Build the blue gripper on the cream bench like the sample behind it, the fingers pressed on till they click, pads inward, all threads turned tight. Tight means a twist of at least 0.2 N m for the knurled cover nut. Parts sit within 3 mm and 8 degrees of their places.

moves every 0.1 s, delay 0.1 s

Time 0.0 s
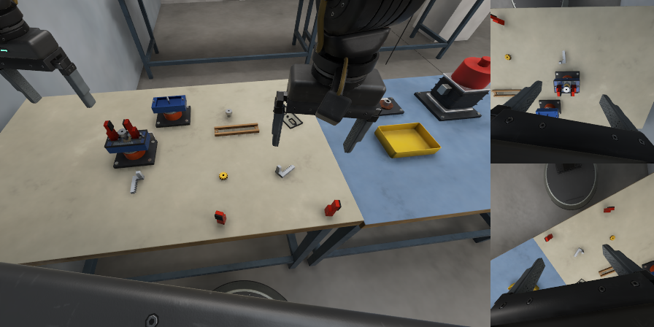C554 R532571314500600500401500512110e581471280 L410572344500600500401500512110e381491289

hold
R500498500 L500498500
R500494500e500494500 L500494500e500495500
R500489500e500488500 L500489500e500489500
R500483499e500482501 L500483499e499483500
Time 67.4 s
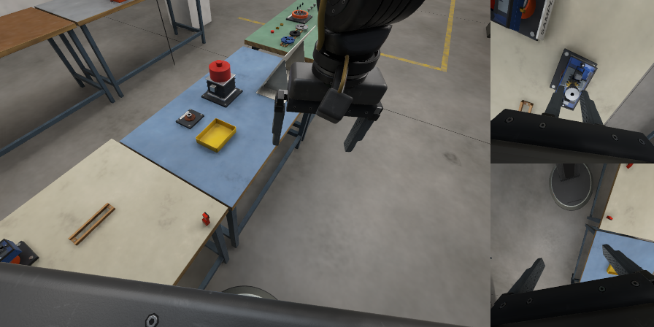C554 R532571314500600500401500512110e581471280 L315665288500600500403500525031e346549257

L501500500500437500500
L500499500500438500500
L500499500500442500500
L500499500500449500500
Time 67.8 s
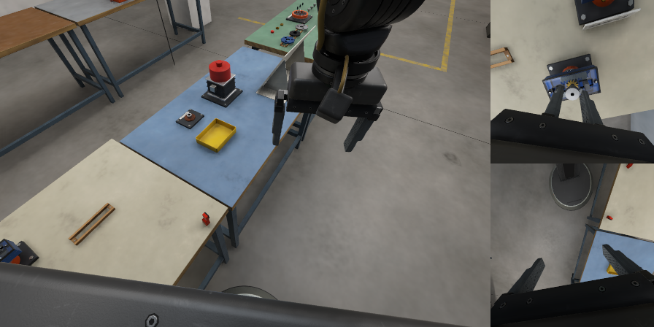C554 R532571314500600500401500512110e581471280 L315665288500600500420500440031e345549257

L500500500500464500485
L500500500500482500500
hold
hold
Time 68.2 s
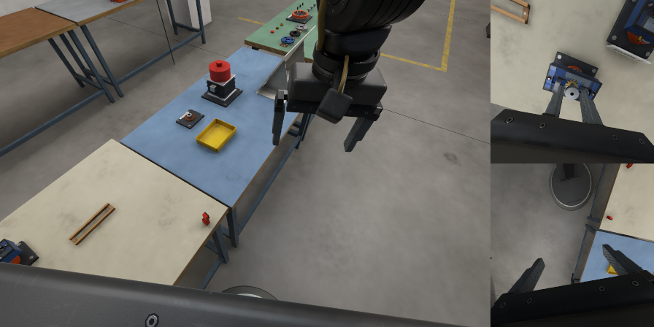C554 R532571314500600500401500512110e581471280 L315664288500600500461500408024e345549256

hold
hold
L501500500500501500493
L501500500500500500504
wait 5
L501500500500518500500
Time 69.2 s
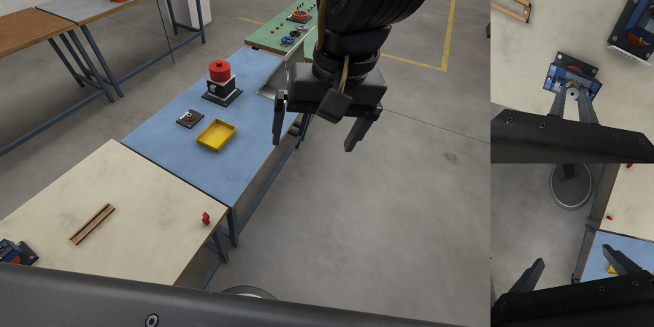C554 R532571314500600500401500512110e581471280 L315664289500600500462500408023e346549256

L501500500500536500500
L500500499500551500500
L500500499500558500500
L500500499500562500500
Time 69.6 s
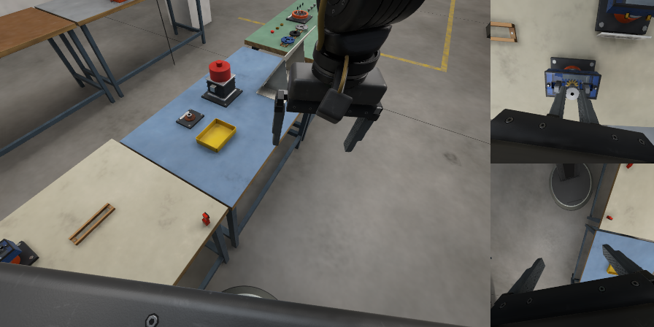C554 R532571314500600500401500512110e581471280 L315664289500600500420500440023e346549257

L500500499500562500500
L500500500500562500500
L500500500500562500500
L500500500500562500500
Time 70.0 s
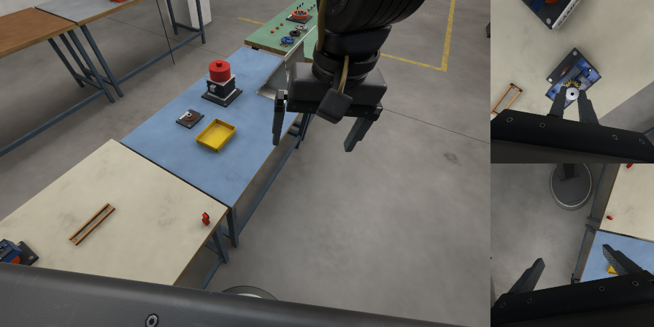C554 R532571314500600500401500512110e581471280 L315664288500600500401500513023e346548257

L500500499499562500500e499501500
L500500499499562500500
L500500500500562500500
L500500500500563500500
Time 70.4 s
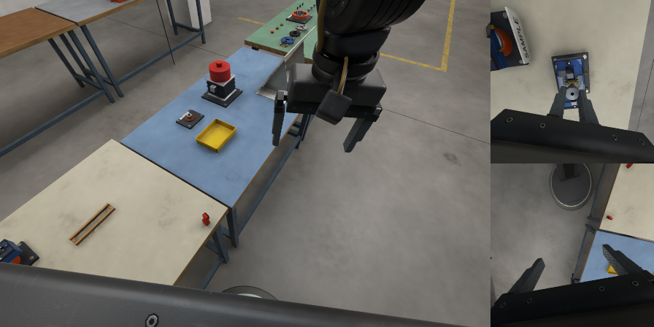C554 R532571314500600500401500512110e581471280 L315665288500600500447500585023e346549257

L500500500500562500500
L500500500500562500500
L500500500500562500500
L500500500500562500500
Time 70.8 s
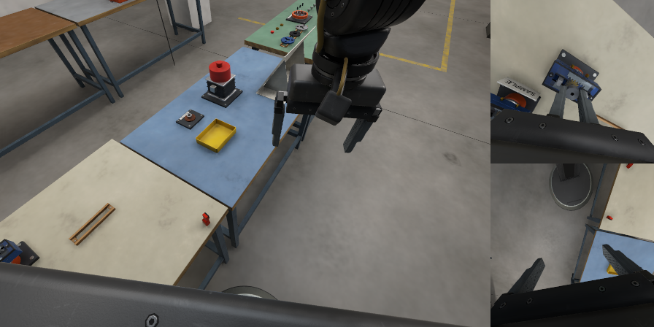C554 R532571314500600500401500512110e581471280 L315665289500600500533500594023e346548258

L500500500500563500500
L500500500500563500500
L500500500500563500500
L500500500500562500500
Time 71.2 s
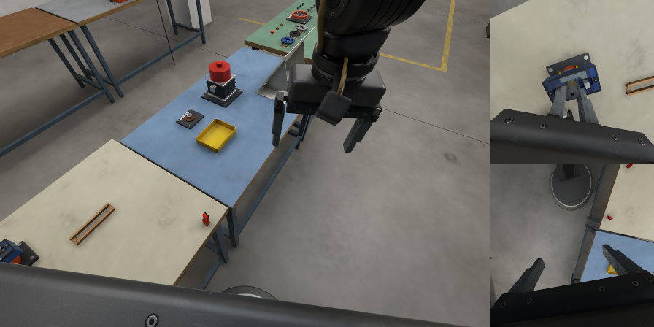C554 R532571314500600500401500512110e581471280 L315665288500600500597500523023e346548259

L500500500500562500500e500501500
L500500500500563500500
L500500500500561500500
L500500500500555500500
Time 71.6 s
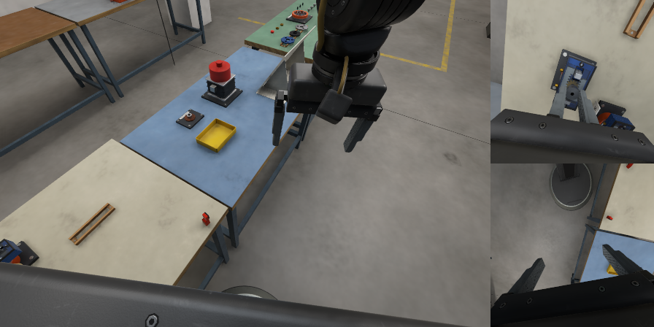C554 R532571314500600500401500512110e581471280 L315665288500600500586500448023e346547259

L500500500500545500500
L501500500500527500500
L501500500500511500500
hold
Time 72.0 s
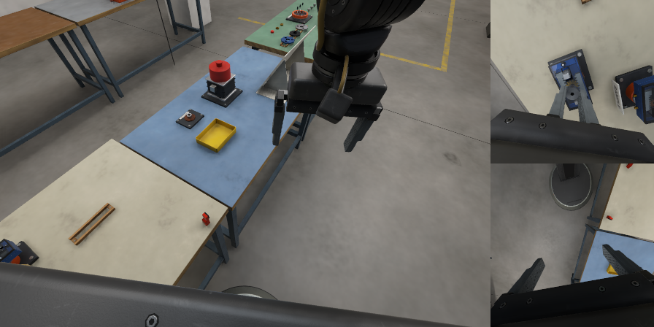C554 R532571314500600500401500512110e581471280 L315665288500600500539500408023e346547260

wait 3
L501500500500500500510
L501500500500500500509
hold
hold
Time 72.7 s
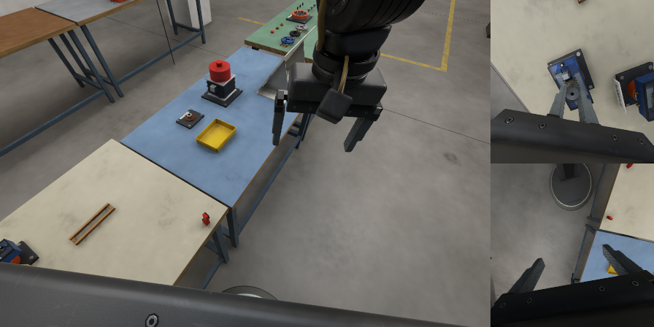C554 R532571314500600500401500512110e582471280 L315665289500600500537500407031e346547260

L500500500500497500500
L499500500500482500500
L499499499500465500500
L500499500500451500500
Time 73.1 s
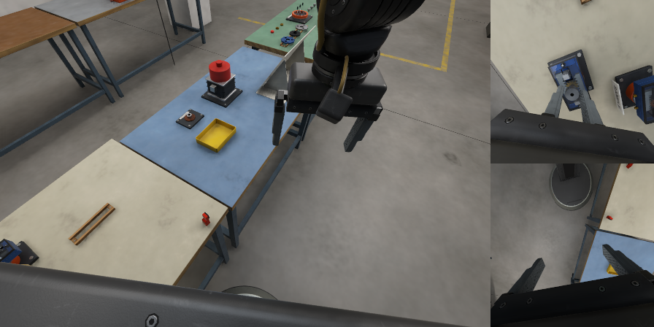C554 R532571314500600500401500512110e581471280 L315665289500600500552500415032e346547260

L500499500500443500500
L500500500500438500500
L500500500500438500500
L501500500500438500500
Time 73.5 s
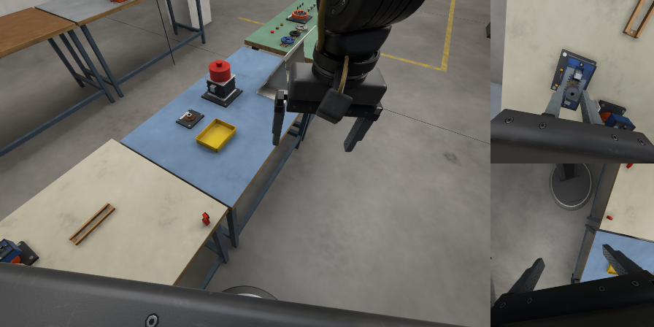C554 R532571314500600500401500512110e581471280 L315665289500600500598500479032e346547259

L500500500500438500500
L500499499500437500500
L500499500500438500500
L500499500500438501500
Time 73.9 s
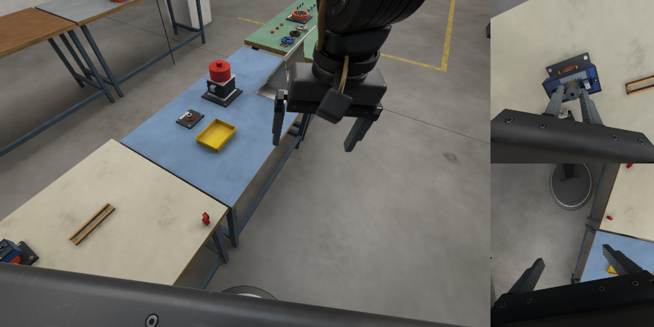C554 R532571314500600500401500512110e581471280 L315665288500600500585499553032e346548259

L500500500499437500500
L500500500500437500500
L500500499500438500500
L500500500500438500500
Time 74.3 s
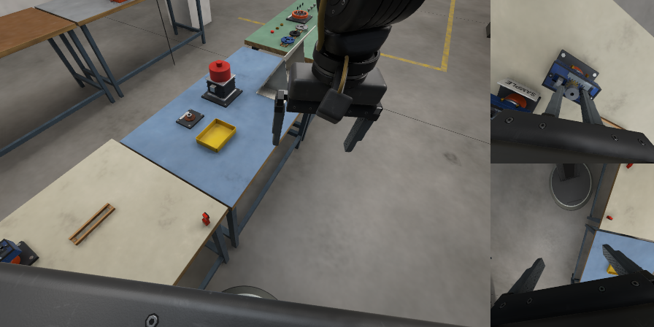C554 R532571314500600500401500512110e581471280 L315665288500600500501500600032e346548258

L500500500500437500500
L501500500500437500500
L501499500500438500500
L500499500500438500500
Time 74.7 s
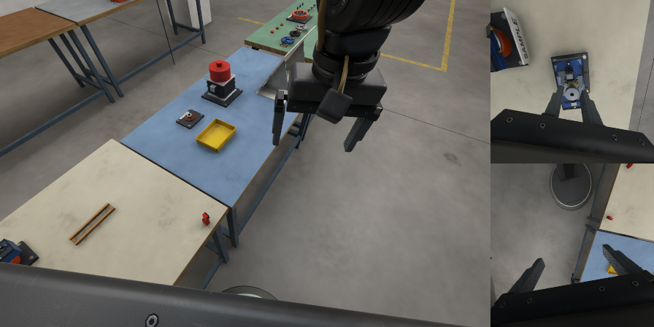C554 R532571314500600500401500512110e581471280 L315665289500600500431500572032e346548258

L500499500500438500500
L500500499500438500500
L501500500500438500500
L501500500500438500500
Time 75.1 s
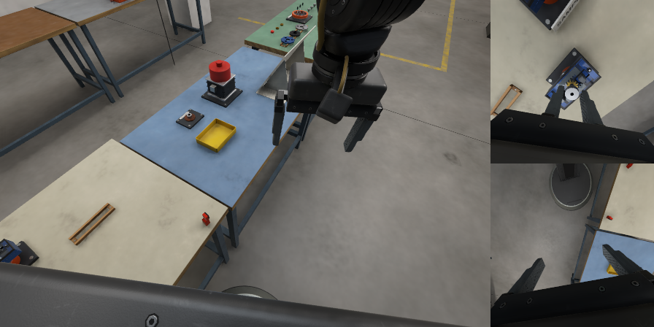C554 R532571314500600500401500512110e581471280 L315665288500600500402500482032e346549257

L500500500500438500500
L500500500500445500500
L500500500500455500485
L500500499500473500500
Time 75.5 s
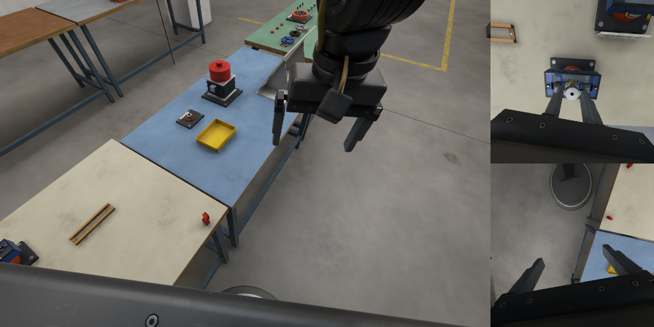C554 R532571314500600500401500512110e581471280 L315665289500600500440500420032e346549257

hold
hold
hold
L501499500500500500493
L501499500500500500504
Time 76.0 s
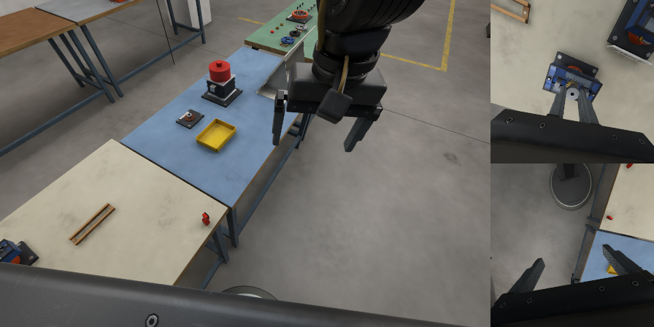C554 R532571314500600500401500512110e582471280 L315665288500600500461500408023e346549257

hold
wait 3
L500499500500518500500
L500499499500536500500
L500499499500550500500
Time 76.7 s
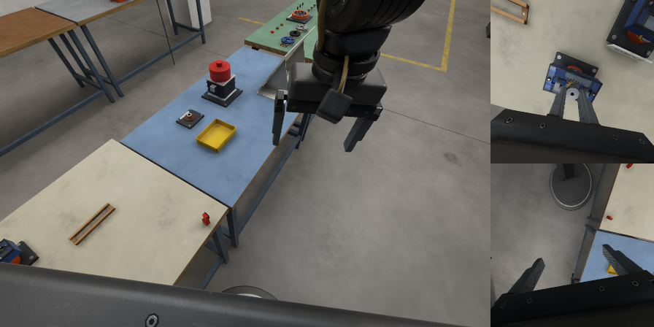C554 R532571314500600500401500512110e582471280 L315665289500600500453500412023e346549257

L500499499500557500500
L500499500500562500500
L500499500500562500500
L500499499500562500500
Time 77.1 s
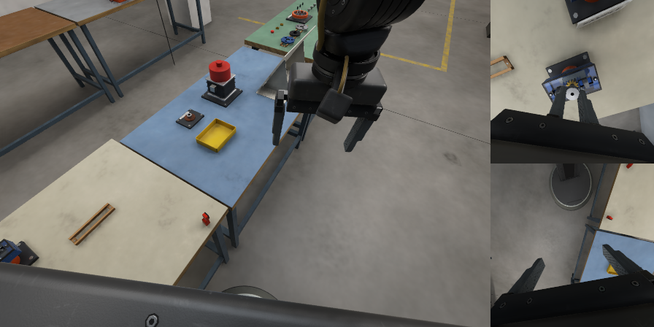C554 R532571314500600500401500512110e581471280 L315665288500600500402500481023e346548258

L500500499500562500500
L500500499500562500500
L500500499499563500500
L500500500499562500500
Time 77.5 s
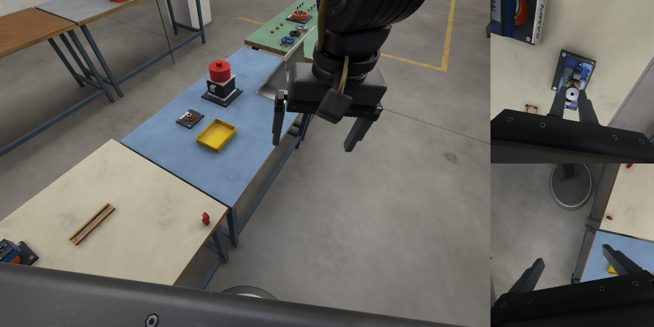C554 R532571314500600500401500512110e581471280 L315665288500600500416500555023e346548258

L500500500500563500500
L500500500500562500500
L500500500500563500500
L500500500500562500500
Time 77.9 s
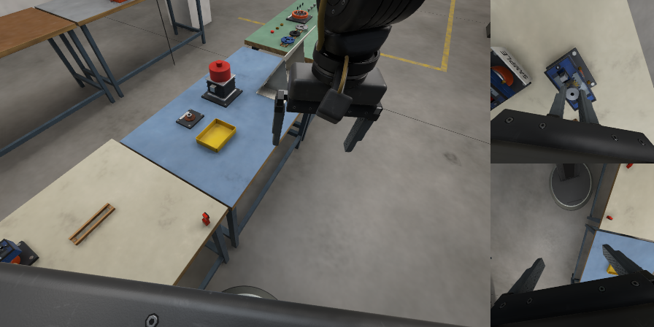C554 R532571314500600500401500512110e581471280 L315665289500600500490500599023e346548259

L500500500500563500500
L500500500500562500500
L500500500500562500500
L500500500500562500500
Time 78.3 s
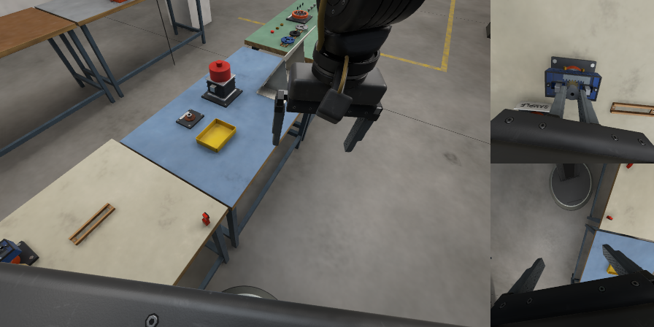C554 R532571314500600500401500512110e581471280 L315665289500600500571500570023e346547260

L500500500500563500500
L500500500500563500500e500499500
L500500500500563500500
L500500500500563500500
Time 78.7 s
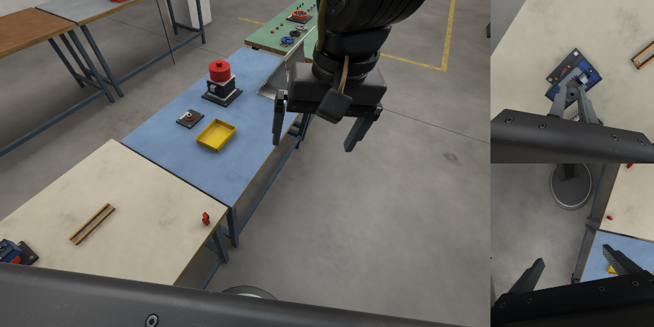C554 R532571314500600500401500512110e581471280 L315665288500600500599500490023e346547261

L500500500500561500500
L500500500500555500500
L500500500500546500500
L500500500500528500500
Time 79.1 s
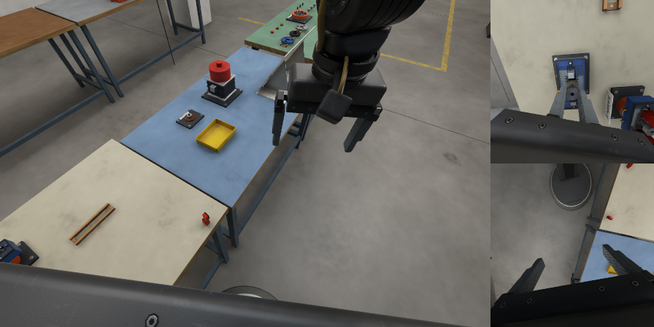C554 R532571314500600500401500512110e581471280 L315665288500600500558500419023e346546262

hold
hold
hold
L501500500500500500510
L501500500500500500509
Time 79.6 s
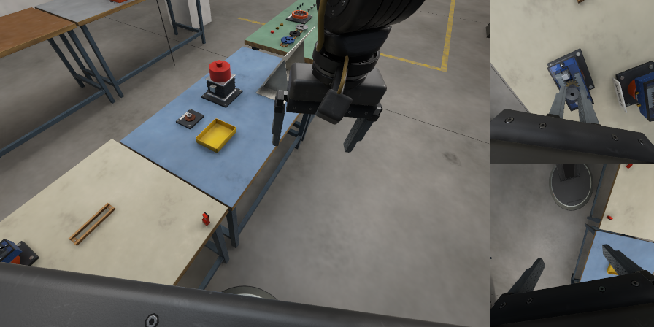C554 R532571314500600500401500512110e581471280 L315665288500600500536500407023e346546262

hold
L500499500
L500499500500491500500
L500499500500474500500
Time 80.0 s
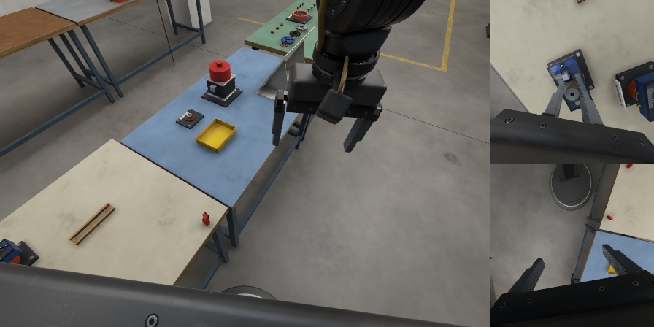C554 R532571314500600500401500512110e581471280 L315665288500600500536500407032e346546262

L500500499500458500500
L500500499500446500500
L500500500500440500500
L500500500500438500500
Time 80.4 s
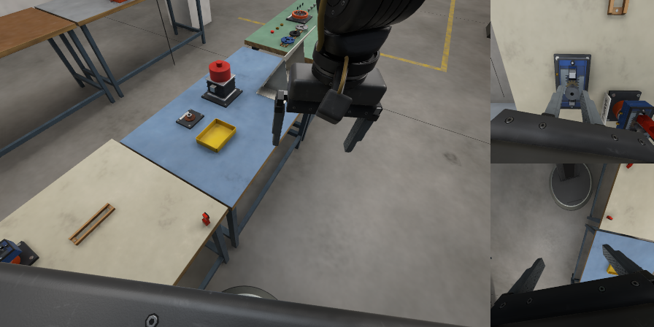C554 R532571314500600500401500512110e581471280 L315665288500600500585500447032e346546261

L500500500500438500500
L500500500500438500500
L501499500500437500500
L501499500500438500500
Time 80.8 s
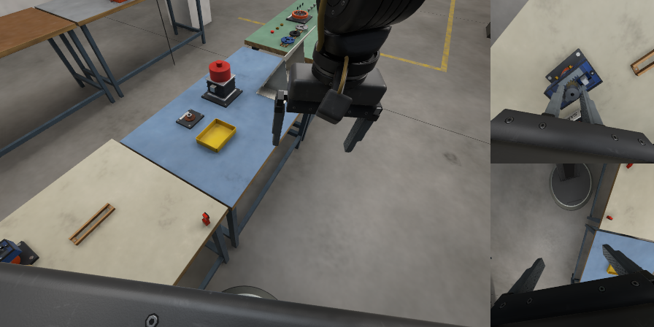C554 R532571314500600500401500512110e581471280 L315665288500600500598500521032e346547261

L500499499500438500500
L500500500500438500500
L500500500500437500500
L500500500500438500500
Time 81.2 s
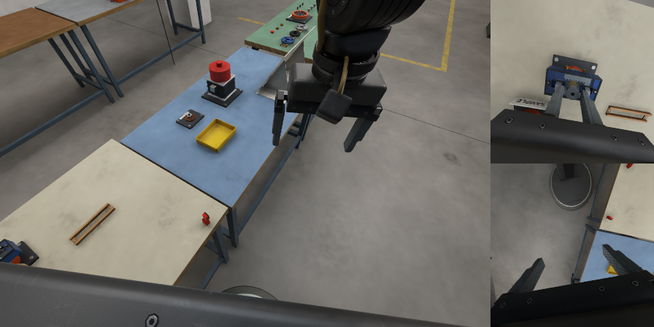C554 R532571314500600500401500512110e581471280 L315665288500600500545500589032e346547260

L500500500499437500500
L500500500500437500500
L500500499500438500500
L500499500500438500500
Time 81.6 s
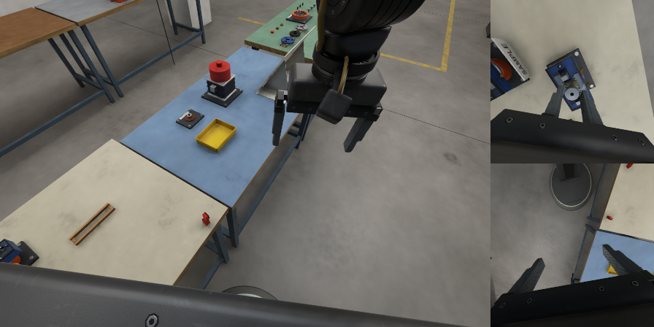C554 R532571314500600500401500512110e581471280 L315665288500600500459500591032e346548259

L500499500500438500500
L500500500500438500500
L501500500500438500500
L501500500500437500500
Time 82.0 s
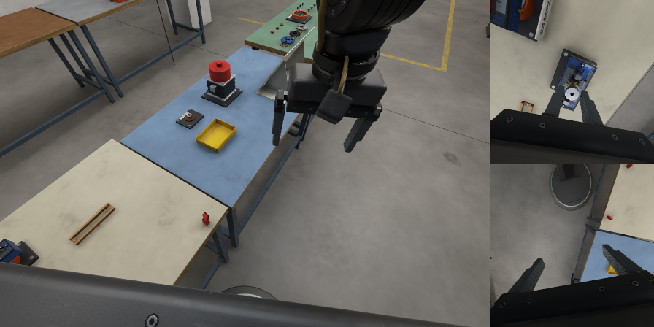C554 R532571314500600500401500512110e581471280 L315665288500600500404500526032e346548259

L500499499500437500500
L500499500500437500500
L500499500500442500500
L501500500500449500500
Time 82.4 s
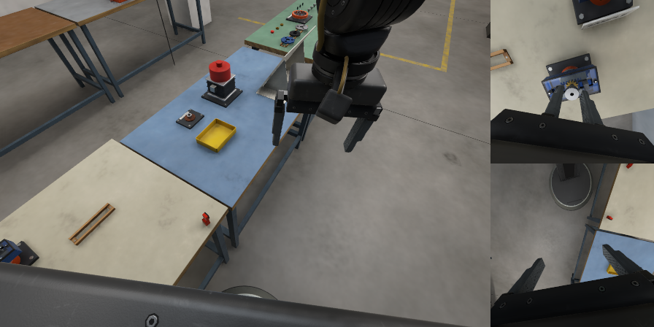C554 R532571314500600500401500512110e581471280 L315665288500600500419500442032e346548258

L500500500500464500485
L501500500500482499500
hold
L501500500500500500500
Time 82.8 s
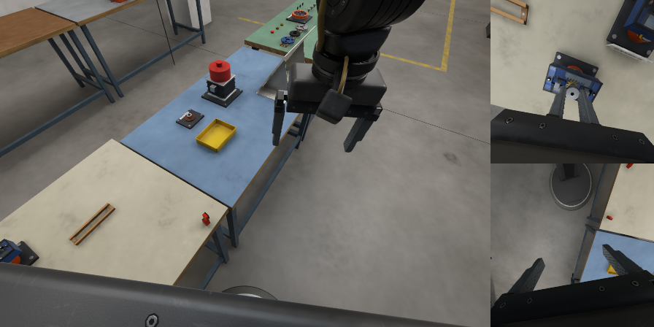C554 R532571314500600500401500512110e581471280 L315665289500600500460500408023e346549258

hold
L501500500500500500493
L501500499500500500504
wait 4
L501500500500517500500
L501500500500536500500e499503498
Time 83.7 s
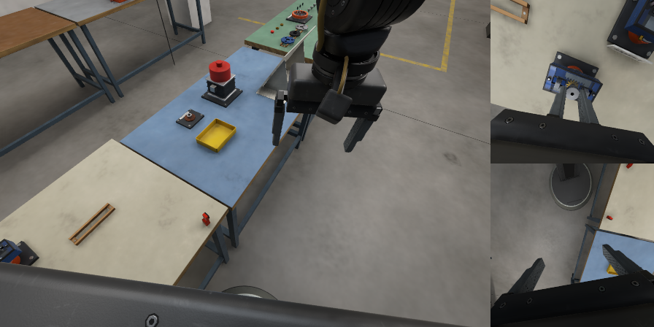C554 R532571314500600500401500512110e581471280 L315665288500600500458500409023e346549258

L501500500500551500500
L501500499500558500500
L501500499500562500500
L500500499500562500500
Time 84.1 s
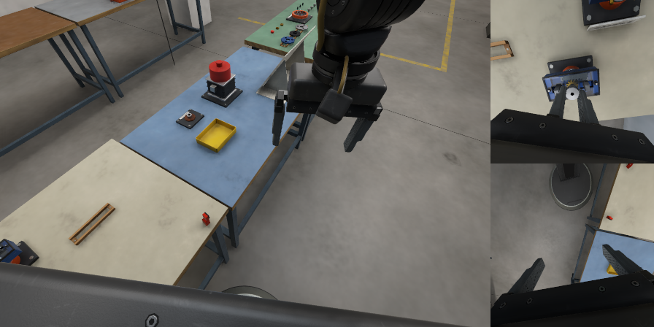C554 R532571314500600500401500512110e581471280 L315665289500600500408500460023e346549257

L500500499499563500500
L500500499499562500500
L500500499500562500500
L500500499500562500500
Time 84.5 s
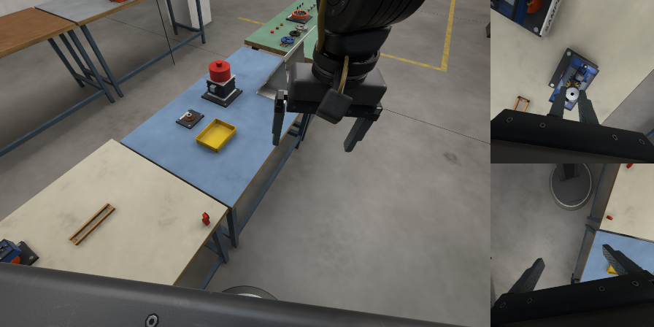C554 R532571314500600500401500512110e581471280 L315665288500600500407500537023e346549258

L500500499500562500500
L500500500500562500500
L500500500500562500500
L500500500500563500500
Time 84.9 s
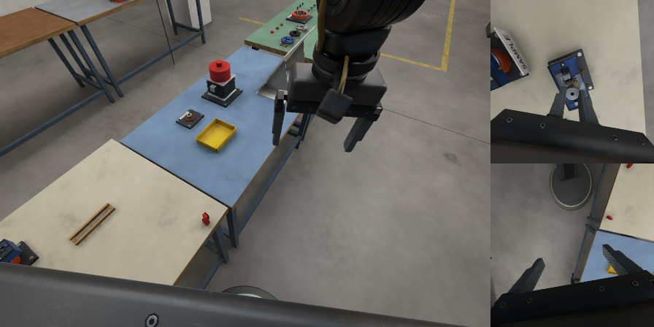C554 R532571314500600500401500512110e581471280 L315665288500600500469500595023e346548259

L500500500500563500500
L500500500500562500500
L500500500500562500500
L500500500500563500500
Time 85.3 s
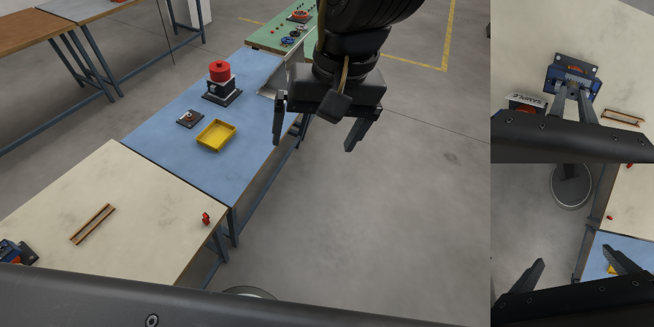C554 R532571314500600500401500512110e581471280 L315665289500600500555500584023e346548260

L500500500500563500500
L500500500500563500500
L500500500500562500500
L500500500500562500500
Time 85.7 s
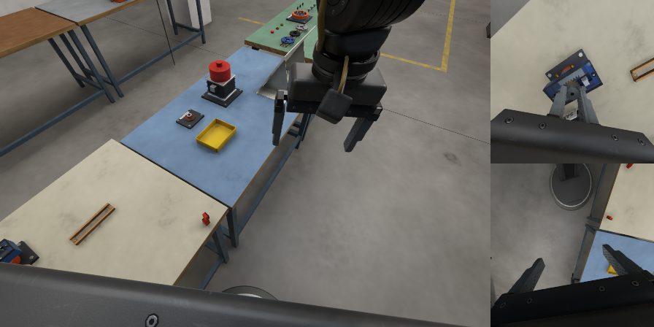C554 R532571314500600500401500512110e581471280 L315665288500600500600500509023e346547261

L500500500500562500500
L500500500500561500500
L500500500500555500500e500500500
L501500500500545500500
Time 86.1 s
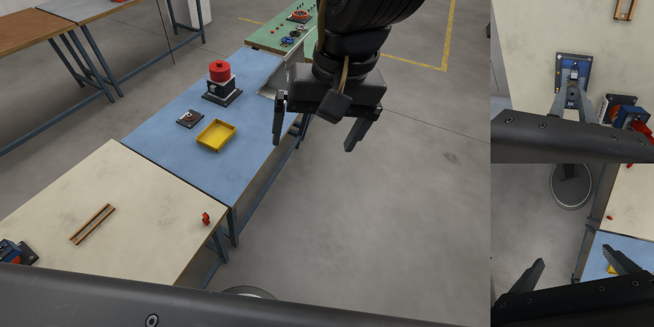C554 R532571314500600500401500512110e581471280 L315665288500600500571500429023e346546262

L501500500500528500500
hold
hold
hold
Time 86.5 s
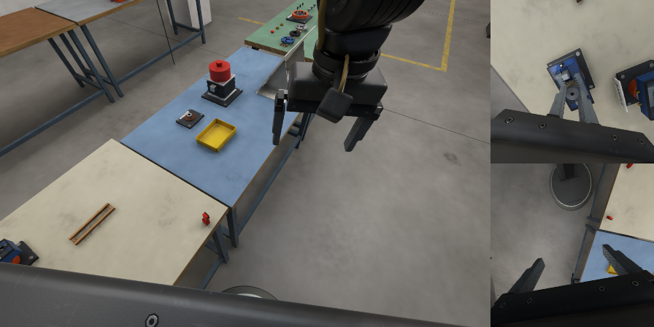C554 R532571314500600500401500512110e582471280 L315665288500600500535500406023e346546262

L501500500500500500510
L501500500500500500509
hold
hold
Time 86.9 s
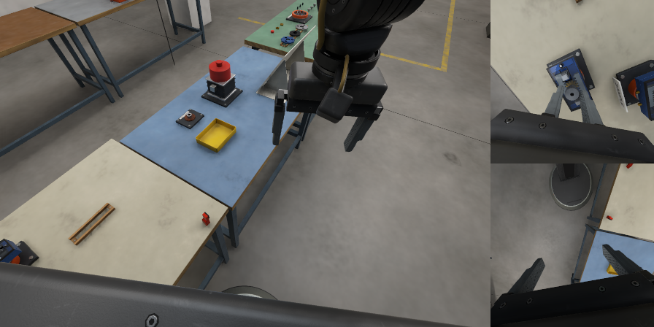C554 R532571314500600500401500512110e581471280 L315665288500600500535500406032e346546262

L500500500500491500500
L500500500500476500500
L500500500500461500500
L500500499500449500500
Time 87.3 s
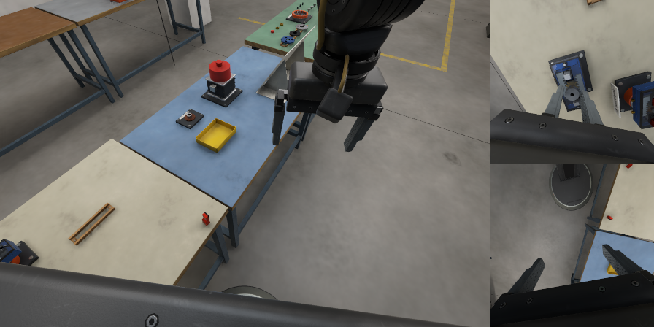C554 R532571314500600500401500512110e581471280 L315665289500600500554500416032e346546262

L500500499500444500500
L500499500500442500500
L500499500500442500500
L500500500500442500500
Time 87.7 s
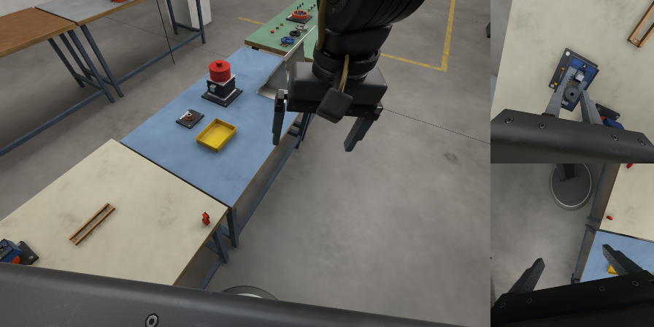C554 R532571314500600500401500512110e581471280 L315665289500600500598500480032e346547261

L500500499500442500500
L500499500500442500500
L500499500500442501500
L500500500500442501500
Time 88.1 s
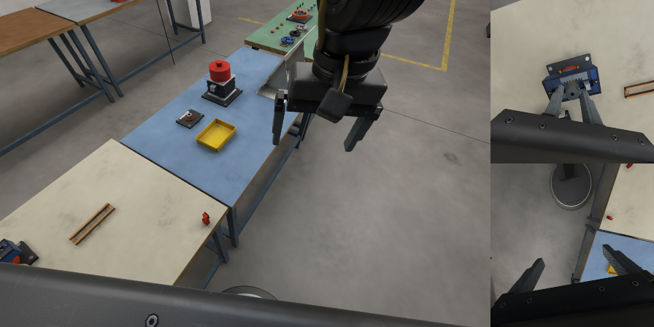C554 R532571314500600500401500512110e582471280 L315665288500600500581500558032e346547260

L500500500500442500500
L500500500500442500500
L500500499500442500500
L500500500500442500500
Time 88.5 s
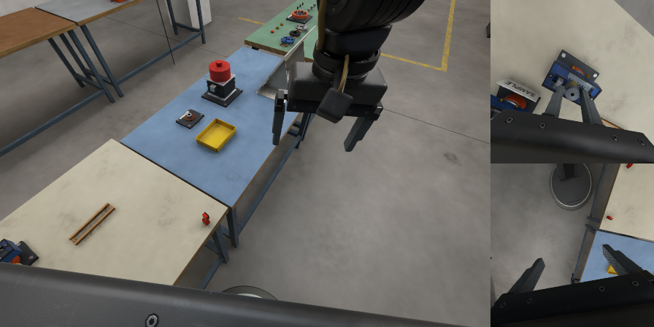C554 R532571314500600500401500512110e581471280 L315665288500600500512500599032e346548259

L500499500500442500500
L501499500500442500500
L501499500500442500500
L500500500500442500500
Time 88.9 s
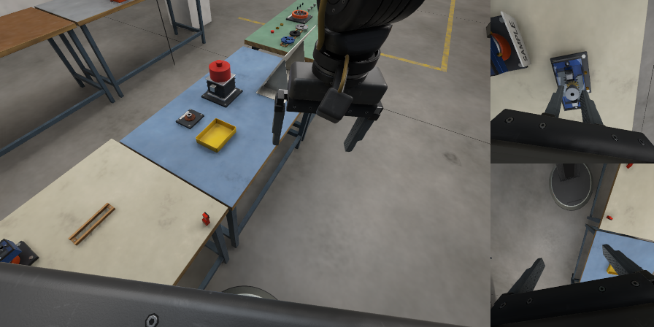C554 R532571314500600500401500512110e581471280 L315665288500600500427500569032e346548259

L500500500500443500500
L500500499500442500500
L500500500500446500500
L500500500500452500500
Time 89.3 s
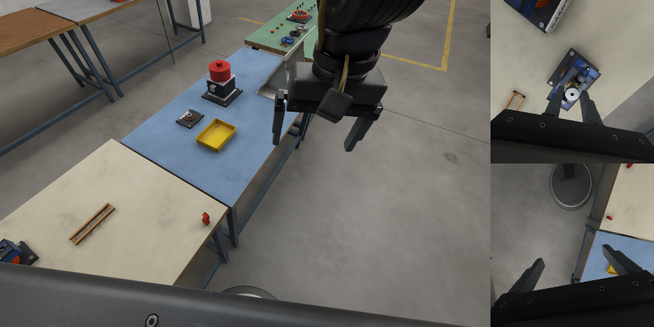C554 R532571314500600500401500512110e582471280 L315665288500600500400500496032e346548258

L501499500500466500485
L501499500500483500500
hold
L500500500
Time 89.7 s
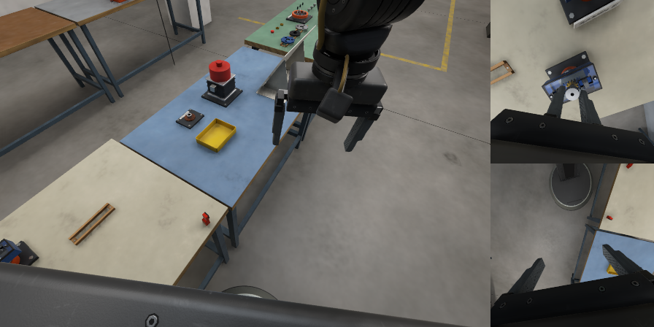C554 R532571314500600500401500512110e581471280 L315665288500600500406500465023e346548258

hold
hold
L500500500500500500493
L500500500500500500504
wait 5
L500500500500517500500
L500500500500536500500
L500500500500550500500
